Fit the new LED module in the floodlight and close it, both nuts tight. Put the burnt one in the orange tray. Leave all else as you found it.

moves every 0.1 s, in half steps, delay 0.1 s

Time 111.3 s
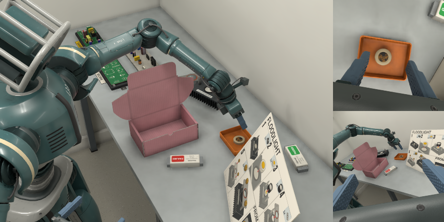C538 R447720441548512587586512451110e371766416 L550790601538592510526500404063e469710632

L502466498502530498500
L502490498500512500500
L502500500
hold
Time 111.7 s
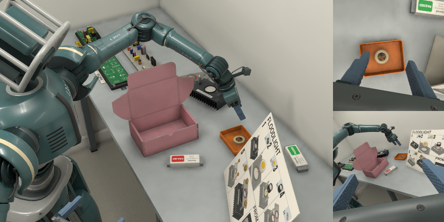C538 R447720441548512587586512451110e371766415 L550781600540592502505500400063e466707636

hold
B499503501
B499507503
B498512506
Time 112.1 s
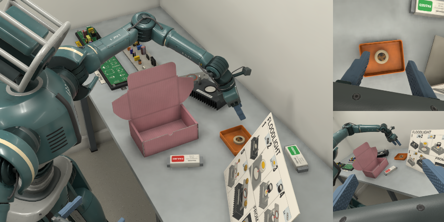C538 R447720441548512587586512451110e371766416 L550781600540592502505500400063e466707636

B497517508
B496522510
B495526512
B495530513
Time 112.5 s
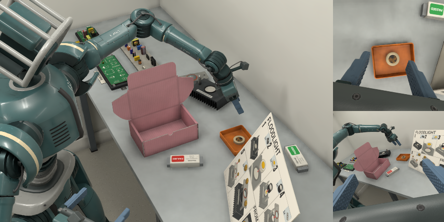C538 R449720448546512588587512452110e375766422 L549781609540592503507500400063e464707645

L500500500 B494533514
B494535516
B493536517
B493537517
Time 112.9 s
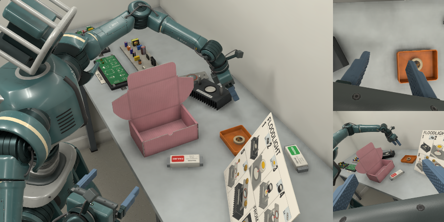C538 R454720466542512590589512457110e380766436 L547781632540592505511500401063e461707662

B493537517
B493537517
B494536516
B494534516
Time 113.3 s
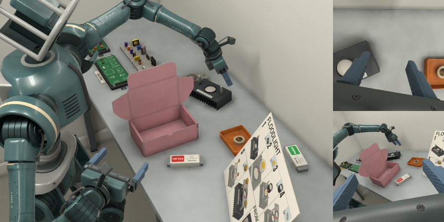C538 R459720486537512592591512461110e387766452 L542781656539592507516500401063e455707682

B494531515
B495528513
B496525511
B496521509
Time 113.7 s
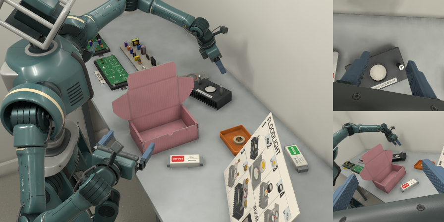C538 R462720504533512593593512465110e391766466 L538781677539592508521500402063e450707699

B497517507
B498512505
B499506503
hold
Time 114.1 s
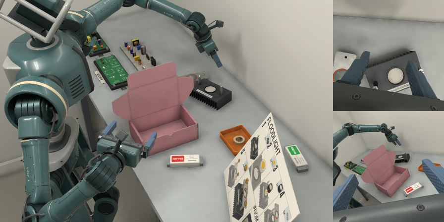C538 R463720513531513594594512467110e393766474 L535781689539592509523500403063e447707708

hold
hold
hold
hold
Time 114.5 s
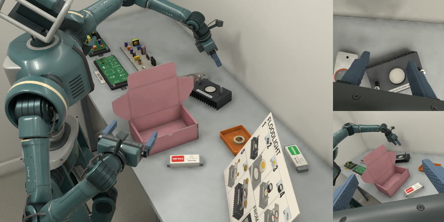C538 R463720513531512594594512467110e394766475 L535781689539592509523500403063e446707708

hold
Le498520504
Le491530509
Le493536509
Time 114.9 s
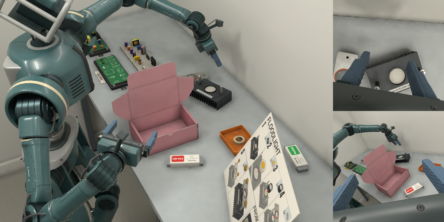C538 R463720514531512594594512467110e394766475 L535781689539592509523500403063e446709709

L500498502e495532507
Re502502500 Le492532505
Le494532503
Le492532503
